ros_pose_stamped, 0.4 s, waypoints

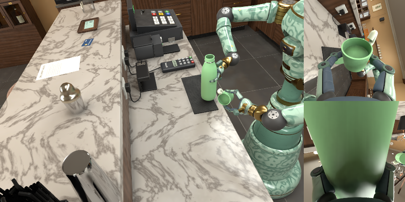R 472 23 151, 87 47 -12, -47 88 -1, 52, tips 0 -34 95, 0 29 96. L 471 250 225, 53 -84 -10, -24 -27 93, 38, tips 0 27 96, 0 -21 96. Camera 720 793 768, 2 -74 -67, -98 11 -15
right_pose: {position: {x: 0.4719, y: 0.0229, z: 0.1509}, orientation: {x: -0.185, y: 0.726, z: 0.160, w: 0.643}}
right_gripper: {position: 0.0522}
right_thumb: {thumb_x: 0.0000, thumb_y: -0.0337, thumb_z: 0.0954}
right_index: {index_x: 0.0000, index_y: 0.0295, index_z: 0.0956}
left_pose: {position: {x: 0.4714, y: 0.2499, z: 0.2248}, orientation: {x: 0.739, y: 0.077, z: 0.296, w: 0.601}}
left_gripper: {position: 0.0376}
left_thumb: {thumb_x: 0.0000, thumb_y: 0.0272, thumb_z: 0.0961}
left_index: {index_x: 0.0000, index_y: -0.0213, index_z: 0.0960}

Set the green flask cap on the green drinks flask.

right_pose: {position: {x: 0.4717, y: 0.0229, z: 0.1514}, orientation: {x: -0.184, y: 0.727, z: 0.159, w: 0.643}}
right_gripper: {position: 0.0370}
right_thumb: {thumb_x: 0.0000, thumb_y: 0.0043, thumb_z: 0.0834}
right_index: {index_x: 0.0000, index_y: -0.0179, index_z: 0.0703}
left_pose: {position: {x: 0.4679, y: 0.1850, z: 0.2653}, orientation: {x: 0.670, y: 0.192, z: 0.149, w: 0.702}}
left_gripper: {position: 0.0229}
left_thumb: {thumb_x: 0.0000, thumb_y: -0.0092, thumb_z: 0.0774}
left_index: {index_x: 0.0000, index_y: 0.0216, index_z: 0.0636}
